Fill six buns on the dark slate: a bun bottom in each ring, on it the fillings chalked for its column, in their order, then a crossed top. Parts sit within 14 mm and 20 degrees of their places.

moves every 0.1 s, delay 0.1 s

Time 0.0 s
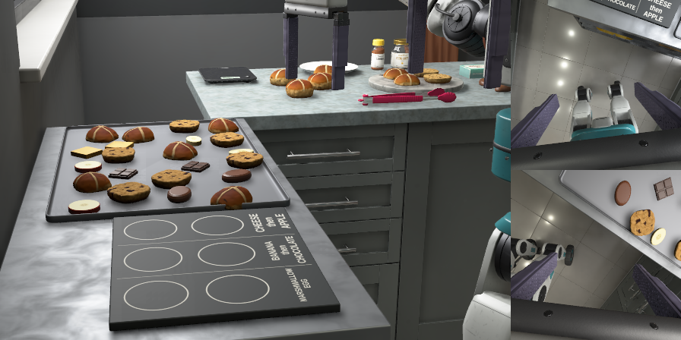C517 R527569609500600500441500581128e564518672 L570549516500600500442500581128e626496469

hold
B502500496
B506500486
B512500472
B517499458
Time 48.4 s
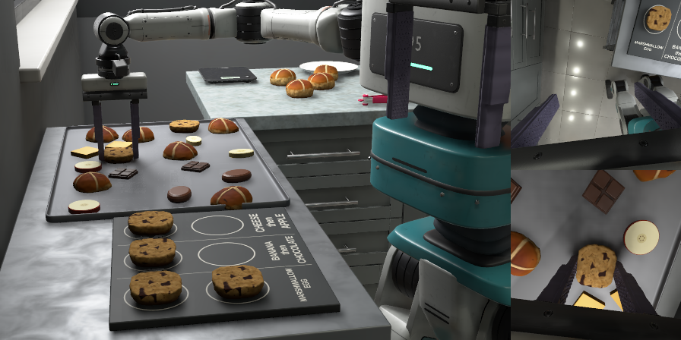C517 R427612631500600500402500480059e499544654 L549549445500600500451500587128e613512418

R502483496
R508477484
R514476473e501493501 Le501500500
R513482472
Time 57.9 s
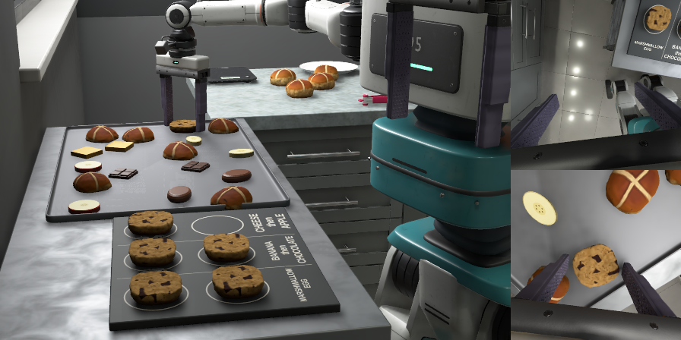C517 R456612692500600500418500558090e528540670 L549549445500600500451500587128e613512419

R500500500
hold
R500500500500500500474
hold
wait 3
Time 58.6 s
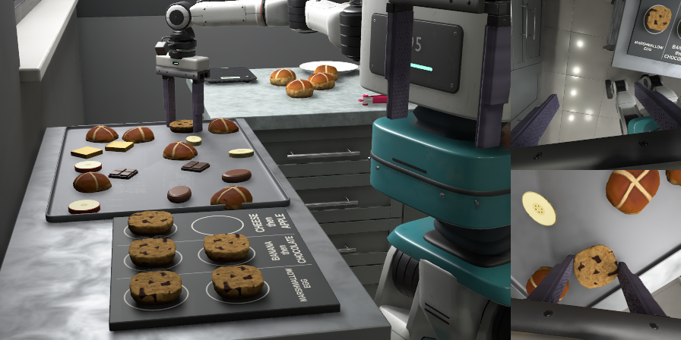C517 R456612692500600500418500558064e528540670 L549549445500600500451500587128e613512419

hold
R500499500
R500492499
R501483495
R503477483
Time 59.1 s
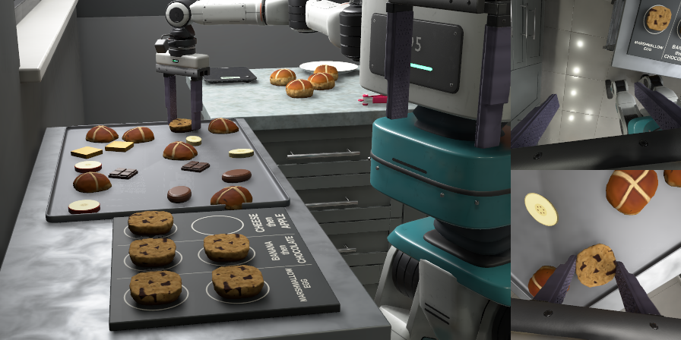C517 R456609691500600500418500558064e529540670 L549549445500600500451500587128e613512419

R506476471500499499500
R506483469500498499500
R505491476
R502497487
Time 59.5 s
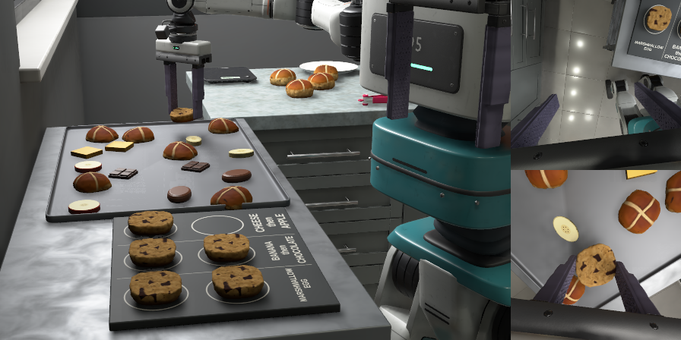C517 R458601679500600501417500556064e533539671 L549549445500600500451500587128e613512419

hold
hold
hold
hold
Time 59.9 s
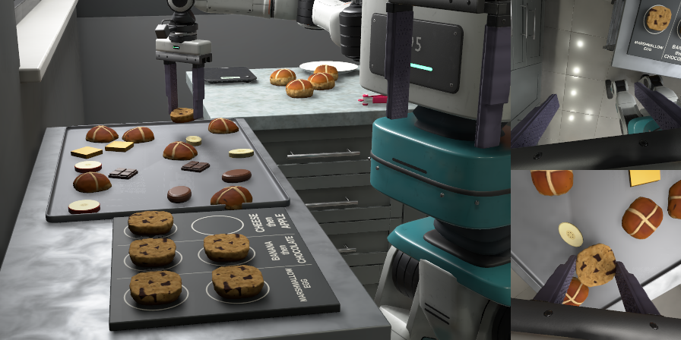C517 R458601678500600500417500556064e533539671 L549549445500600500451500587128e613512419

R502499488500499500500
R505498474
R507497461500498500500e509503502
R508498452500497500500
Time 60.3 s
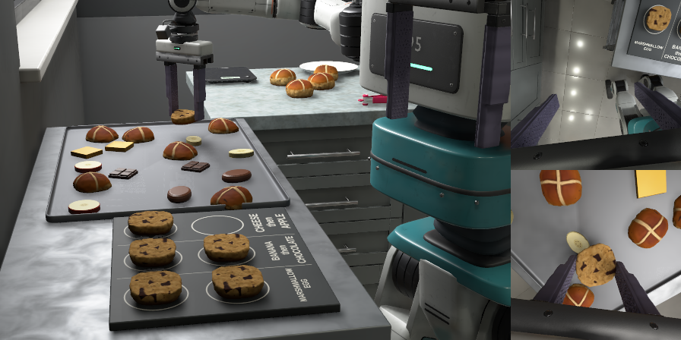C517 R460601671500600500417500555064e534539671 L549549445500600500451500587128e613512419

R509499449499497500500
R510500448499498500500
R510500448499498500500
R510500448499497499500
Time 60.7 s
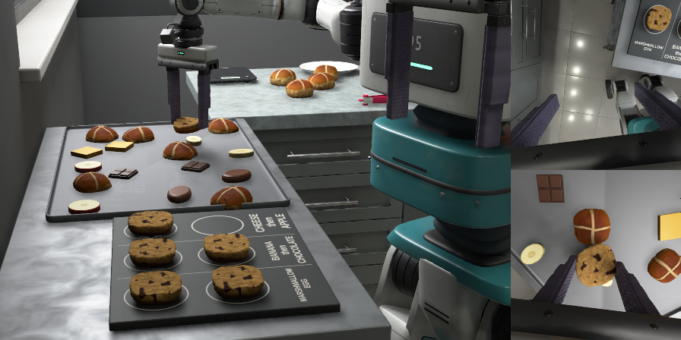C517 R464600649499600501415499552064e536539672 L549549445500600500451500587128e613512418

R510500448499497499500e485504497
R509500447
R509500447499498500500
R510500448500497500500
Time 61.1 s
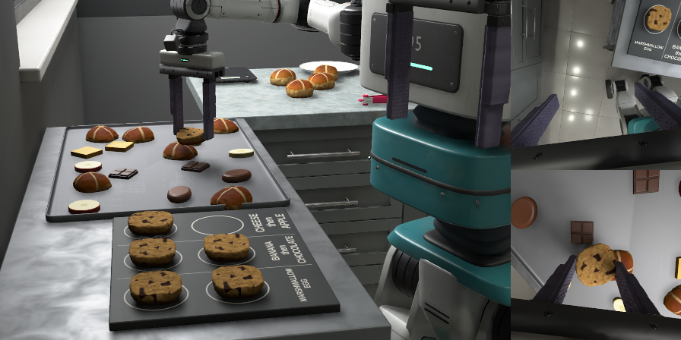C517 R468600626500600500413499549064e529540670 L549549445500600500451500587128e613512418

R510500448500497499500
R509500448499497499500
R509500448
R510500448499498500500
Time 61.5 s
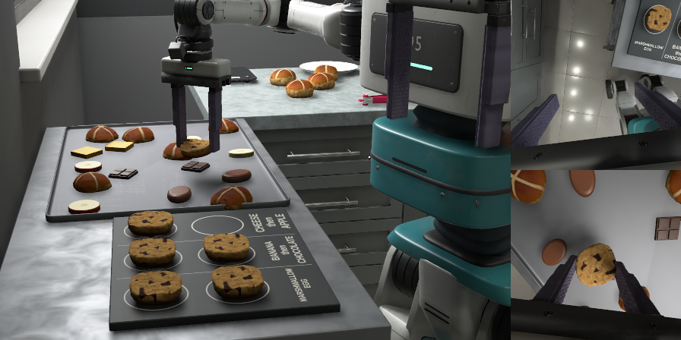C517 R472600600500600500411500545064e512541663 L549549445500600500451500587128e613512418

R510500448499497500500
R509500448499497500500
R509500448500497500500
R509500448500497500500e461501461
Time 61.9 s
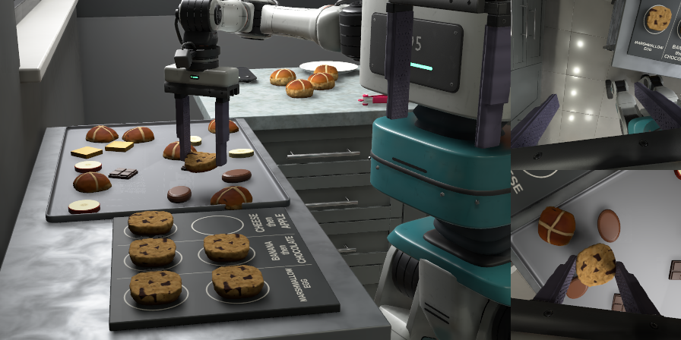C517 R476600578500600501409499541064e494543650 L549549445500600500451500587128e613512418

R509500448499498500500e465499458
R509500448499498500500e468499455
R510501448499497499500
R510502448499497500500
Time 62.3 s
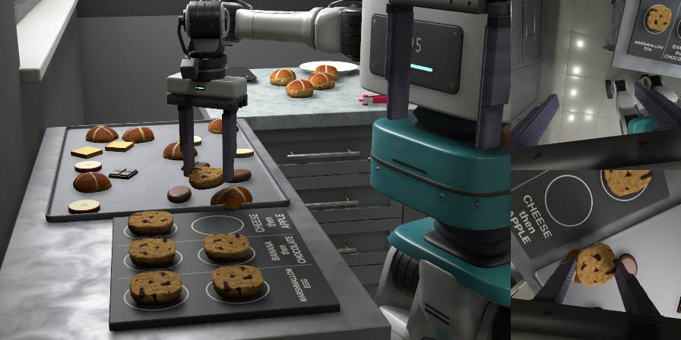C517 R480600558500600501408500538064e483543635 L549549445500600500451500587128e613512419

R509507449499498500500
R509512452499498500500
R507517465
R504519479499499500500
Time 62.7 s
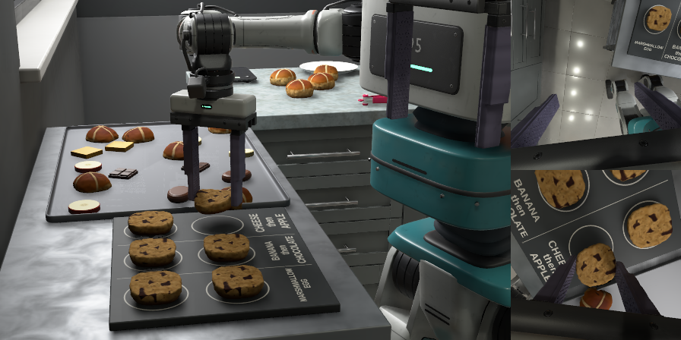C517 R484604537500600500406500535064e474544613 L549549445500600500451500587128e613512419

R501516491499499500500
R500511498
R500505500
hold
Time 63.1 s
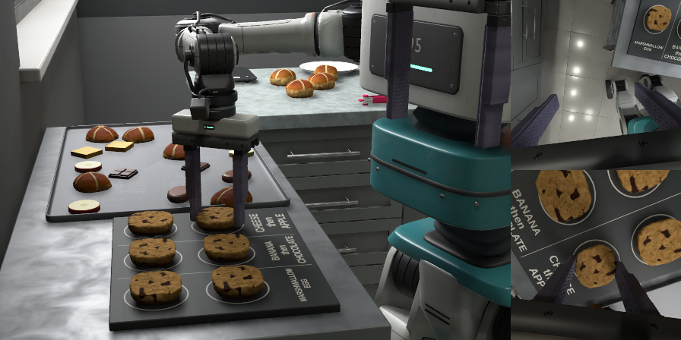C517 R485610533500600500406500534064e473548607 L549549445500600500451500587128e613512419

hold
R500500500500500500522
hold
hold
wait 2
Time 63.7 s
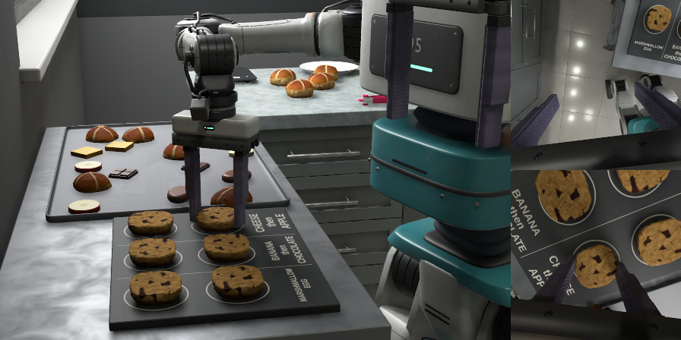C517 R485610533500600500406500534086e473548607 L549549445500600500451500587128e613512419

hold
R500499500
R499492501
R498483503500499500500
R493478515499497500500
